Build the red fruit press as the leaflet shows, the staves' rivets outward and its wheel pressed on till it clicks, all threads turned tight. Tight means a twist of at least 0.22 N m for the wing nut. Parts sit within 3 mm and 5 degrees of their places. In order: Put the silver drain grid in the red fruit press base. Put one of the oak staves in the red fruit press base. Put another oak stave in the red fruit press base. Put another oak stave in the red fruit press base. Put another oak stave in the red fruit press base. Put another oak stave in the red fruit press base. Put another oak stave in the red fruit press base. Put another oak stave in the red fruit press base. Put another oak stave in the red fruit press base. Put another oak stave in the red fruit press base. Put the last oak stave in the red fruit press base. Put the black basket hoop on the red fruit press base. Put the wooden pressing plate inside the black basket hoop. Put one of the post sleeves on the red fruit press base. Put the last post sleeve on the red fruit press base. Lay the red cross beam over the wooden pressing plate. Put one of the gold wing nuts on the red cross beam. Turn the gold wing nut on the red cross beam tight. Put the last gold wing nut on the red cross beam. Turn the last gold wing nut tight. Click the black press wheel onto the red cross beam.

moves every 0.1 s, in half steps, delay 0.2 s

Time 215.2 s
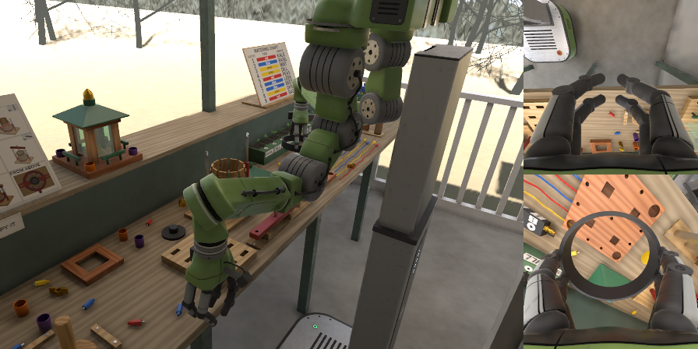C527 R544654632500600500508500400126t519426646i518572647m482573647r482426646e576604562 L477649378500600500441500419016t518516646i518484647m482485647r482516646e523602435

Ri502451505m502450505r502552505 B499537500
Ri502451505m502450505r502552505 B500528500
Ri502451505m502450505r502552505 B500517500
Ri502451505m502450505r502552505 B500507500
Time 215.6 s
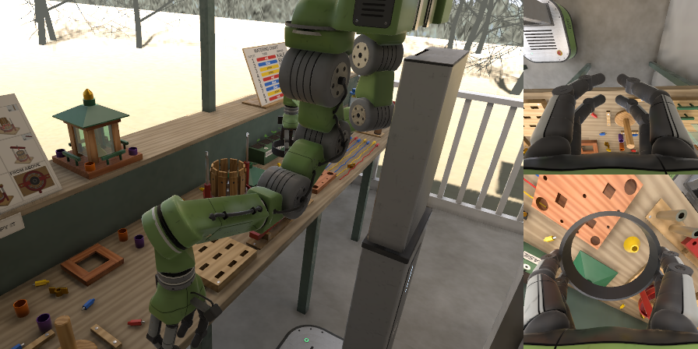C527 R534654616501600500508500400126t519426646i518572647m482573647r482426646e567604548 L468649363500600500441500419016t518516646i518484647m482485647r482516646e515602422

Ri502451505m502450505r502552505
Ri502451505m502450505r502552505
Ri502451505m502450505r502552505
Ri502451505m502450505r502552505
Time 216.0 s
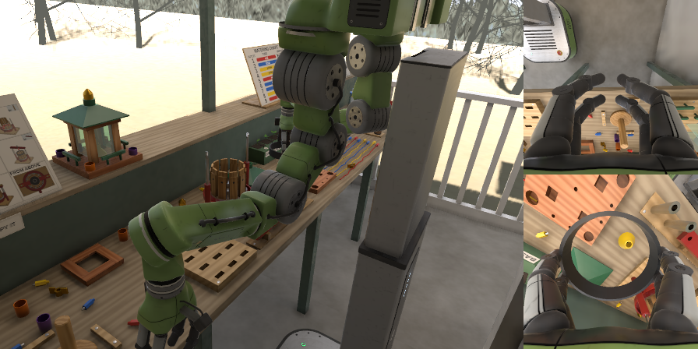C527 R532654614500600500508500400126t519426646i518572647m482573647r482426646e566604547 L466649361500600500441500419016t518516646i518484647m482485647r482516646e514602420

Ri502451505m502450505r502552505
Ri502451505m502450505r502552505
Ri502451505m502450505r502552505
Ri502451505m502450505r502552505
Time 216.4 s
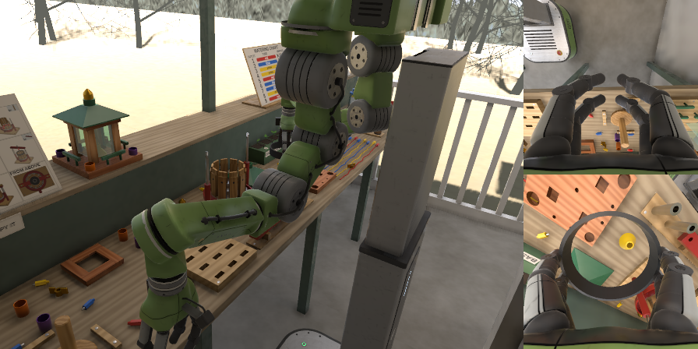C527 R533654614500600500508500400126t519426646i518572647m482573647r482426646e566604546 L467649361500600500441500419016t518516646i518484647m482485647r482516646e514602420

Ri502451505m502450505r502552505
Ri502451505m502450505r502552505
R501488498i502451505m502450505r502552505
R499472497i502451505m502450505r502552505
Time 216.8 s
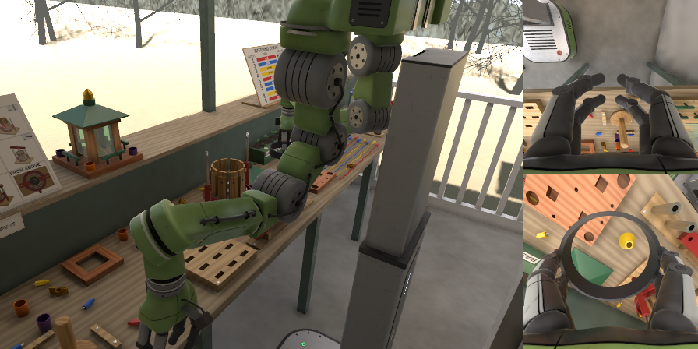C527 R532654614500600500508500400126t519426646i518572647m482573647r482426646e566604546 L467649361500600500441500419016t518516646i518484647m482485647r482516647e514602420

R497450496i502451505m502450505r502552505
R494428494500498500500i502451505m502450505r502552505
R481410488500496500500i502451505m502450505r502552505
R467404478500494500500i502451505m502450505r502553505
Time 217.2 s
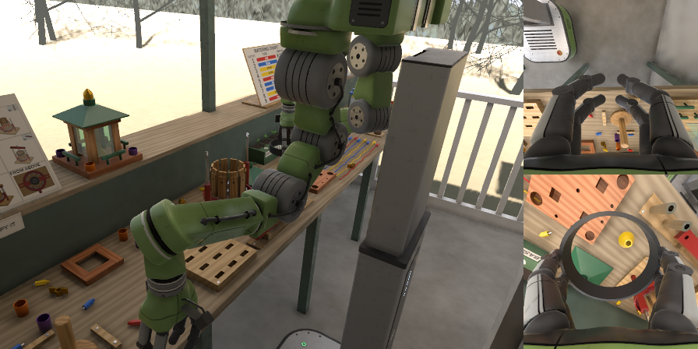C527 R532649614500600500508500400126t519426646i518572647m482573647r482426646e566602547 L467649361500600500441500419016t518516646i518484647m482485647r482516646e514602420

R449408468500492500500i502451505m502450505r502553505
R434420458498490499500i502451505m502450505r502553505
R420434451498486499500i502451505m502450505r502553505
R414446445499484502500t498530506i502451505m502450505r502553505e467450489 Le500502500
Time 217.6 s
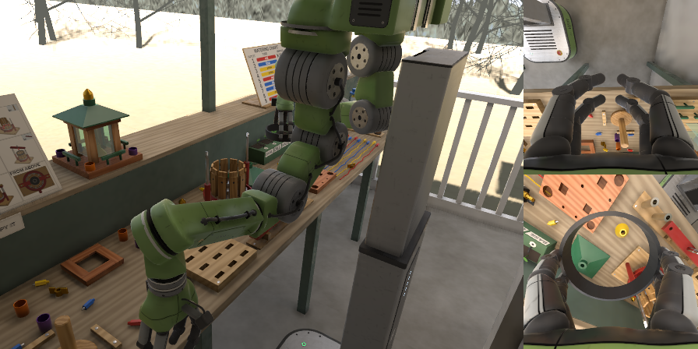C527 R525631610500600501512501401126t519426646i518572647m482573647r482426646e563592547 L467649361500600500441500419016t518516646i518484647m482485647r482516647e514602420

R414458441499484502500i502451505m502450505r502553505
R416468433499484502500i502451505m502450505r502553505
R418478427499484502500i502451505m502450505r502553505
R421484422499484502500i502451505m502450505r502553505
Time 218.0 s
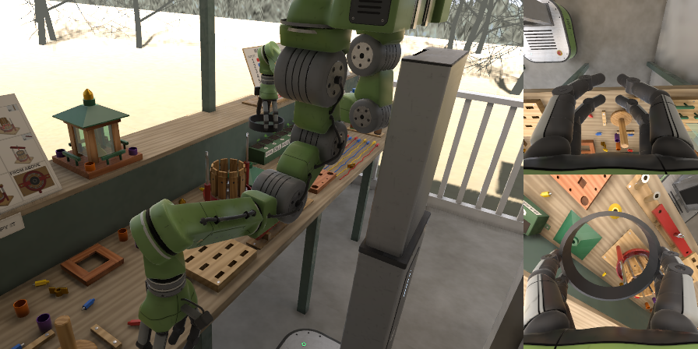C527 R508619599500600500522500402126t519426646i518572647m482573647r482426646e556582545 L466649361500600499441500419016t518516646i518484647m482485647r482516647e513602420

R426494418499484502500i502451505m502450505r502553505
R430504413500484500500i502451505m502450505r502553505
R437520414500484500500i502451505m502450505r502553505
R443540420499486502500i502451505m502450505r502553505e476522476
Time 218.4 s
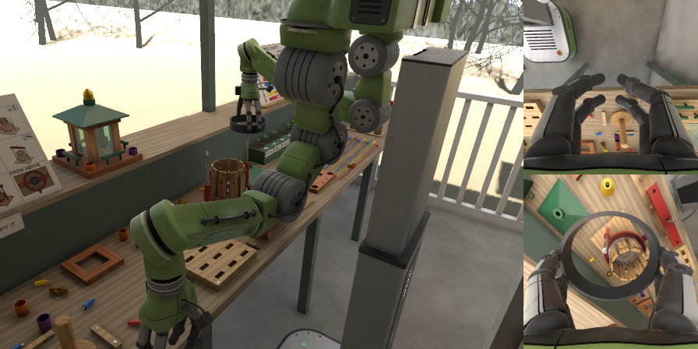C527 R490616583500600500534500406126t519426646i518572647m482573647r482426646e549580541 L466649361500600500441500419016t518516646i518484647m482485647r482516646e514602420

R453562435498488504500i502451505m502450505r502553505e487530477
R468580454499492502500i502451505m502450505r502553505
R484584474499496502500i502451505m502450505r502553505
R494574490i502451505m502450505r502553505
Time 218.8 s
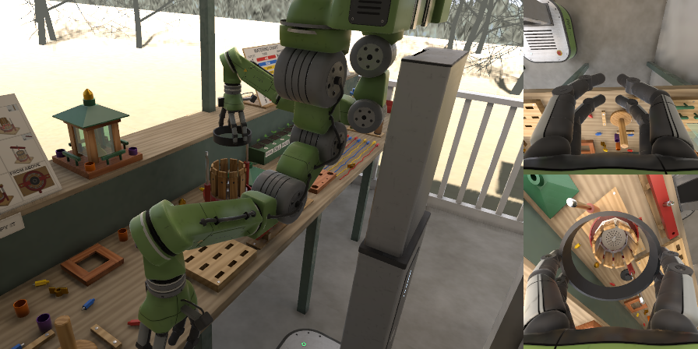C527 R477624566501600500543500410126t519426646i518572647m482573647r482426646e544584535 L466649361500600500441500419016t518516646i518484647m482485647r482516646e513603420

R501558498i502451505m502450505r502553505
R504542502i502451505m502450505r502553505
R505526503i502451505m502450505r502553505
Ri502451505m502450505r502553505
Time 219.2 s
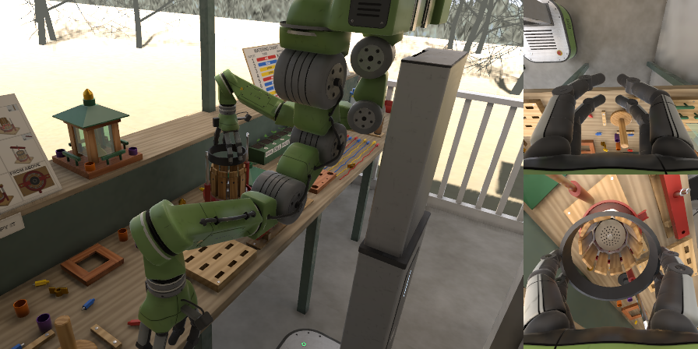C527 R474640562501600500545500411126t519426646i518572647m482573647r482426646e544594534 L466649361500600500441500419016t518516646i518484647m482485647r482516646e513603420

Ri502451505m502450505r502553505
Ri502451505m502450505r502553505
Ri502451505m502450505r502553505
Ri502451505m502450505r502553505
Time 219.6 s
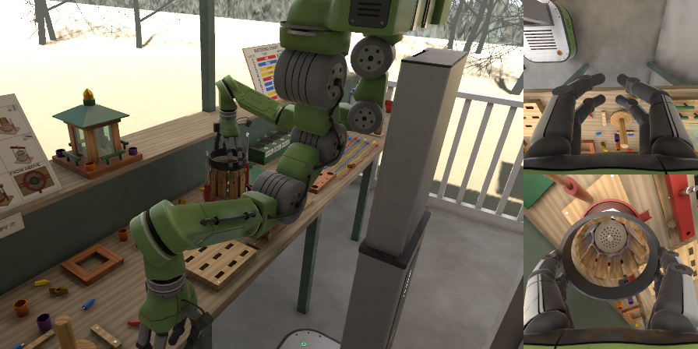C527 R475644563500600500545500411126t519426646i518572647m482573647r482426646e545596533 L466649361500600500441500419016t518516646i518484647m482485647r482516646e513603420

Ri502451505m502450505r502553505
Ri502451505m502450505r502553505
Ri502451505m502450505r502553505
Ri502451505m502450505r502553505
Ri502451505m502450505r502553505
R506498501i503451505m503450505r502553505
Ri503451505m503450505r502553505
Ri503451505m503450505r503553505
R502498501i503451505m503450505r503553505
Ri503451505m503450505r503553505
R502500501i503451505m503450505r503553505
R504508502i503451505m503450505r503553505
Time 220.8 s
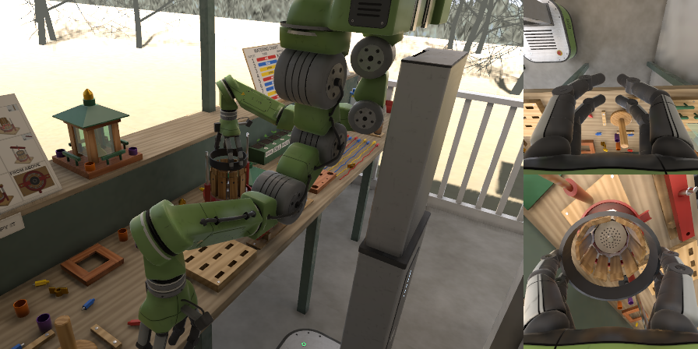C527 R475644563500600500545500411126t519426646i518572647m482573647r482426646e545596533 L466649361500600500441500419016t518516646i518484647m482485647r482516646e513603420

R506514501i503451505m503450505r503553505
R506514501i503451505m503450505r503553505
R504512502i503451505m503450505r503553505
R502510501500500500500i503451505m503450505r503553505
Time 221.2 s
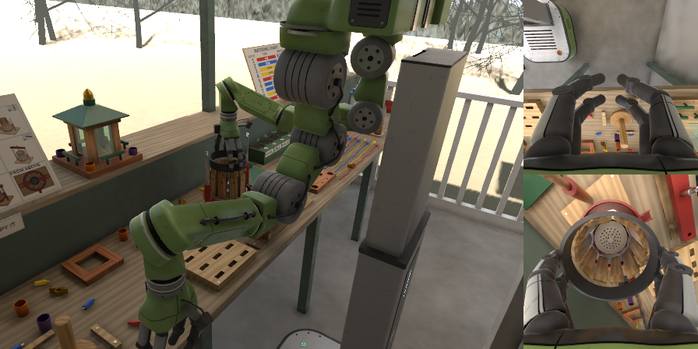C527 R475646563500600500545500411126t519426646i518572647m482573647r482426646e545597533 L466649361500600500441500419016t518516646i518484647m482485647r482516646e513603420

R502508501i503451505m503450505r503553505
Ri503451505m503450505r503553505
Ri503451505m503450505r503553505
Ri503451505m503450505r503553505
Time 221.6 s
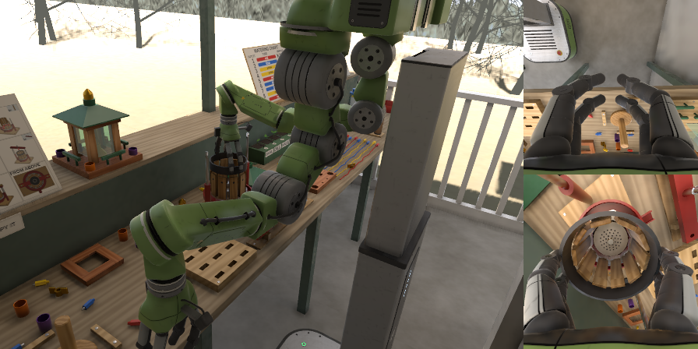C527 R475648563500600500545500411126t519426646i518572647m482573647r482426646e545598533 L466649361500600500441500419016t518516646i518484647m482485647r482516646e513603420

Ri503451505m503450505r503553505
R504500500i503451505m503450505r503553505
R504508500i503451505m503450505r503553505
R503516499t498523505i502463506m502462506r502540506 L501500498
Rt499507502i501488504m501488504r501513504
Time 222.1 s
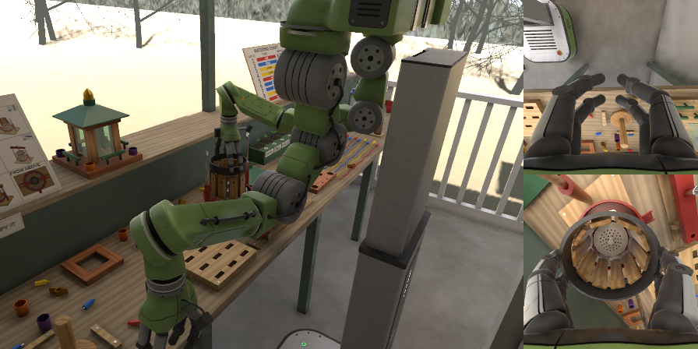C527 R476649563500600500545500411126t519426646i518572647m482573647r482426646e546599533 L466649361500600500441500419016t518516646i518484647m482485647r482516647e513603420

R502502501t500499500i500500501m500500501r500500501
Ri500501500m500501500r500499500
Rt500499500i500501500m500501500
Rt500499499i500500499m500500499r500500499
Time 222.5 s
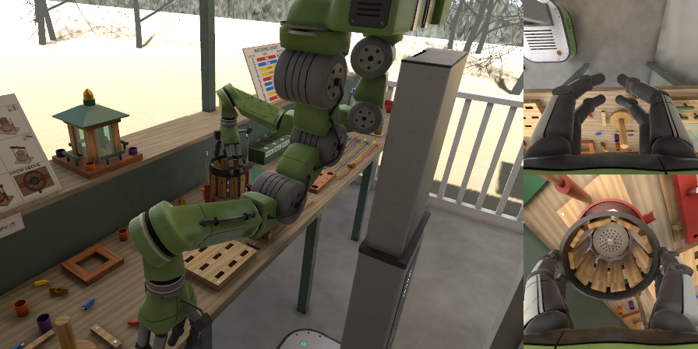C527 R475651563500600500545500411126t519423645i518575646m482576646r482423645e546599533 L466649360500600500441500419016t518516646i518484647m482485647r482516646e513603419

Rt500495497i500504497m500504497r500497497
Rt500492495i500509494m500508494r500492495
Rt500495497i500508495m500508495r500493496
Rt500499499i500504498m500504498r500497498
hold
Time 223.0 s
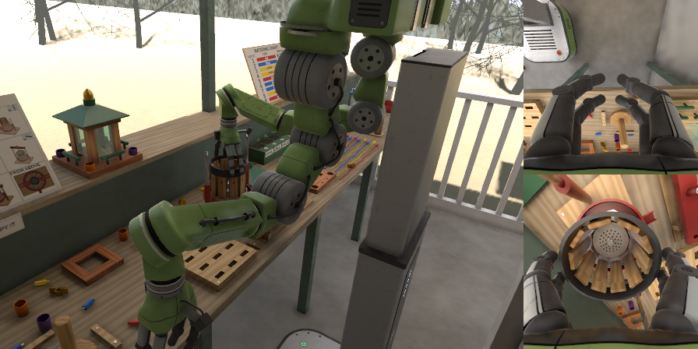C527 R475651563500600500545500411126t519417641i518581642m482581642r482418642e546599533 L466649360500600500441500419016t518516646i518484647m482485647r482516646e513603419

Rt500501501m500499501r500501501
R504496502 L501498503t500503500i500497500m500497500r500503500
R504482502 L489498508500506500500t500509500i500491500m500491500r500509500
R504462502 L474500516500514500500t500512500i500487500m500487500r500513500
R505438503 L452502527500522500500i500490500
